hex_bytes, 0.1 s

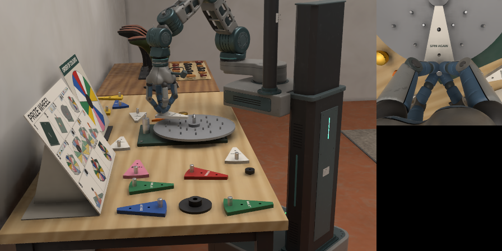R -110 462 1696, 0 100 0, -95 0 -30, 6, tips 0 -12 157, 12 0 157, 0 13 157, -13 0 156. Base. Camera 552, -1 30 95, 100 3 0

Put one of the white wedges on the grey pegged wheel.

7F77F77FF800800800FFF800800800800800800800800800800800800800800800
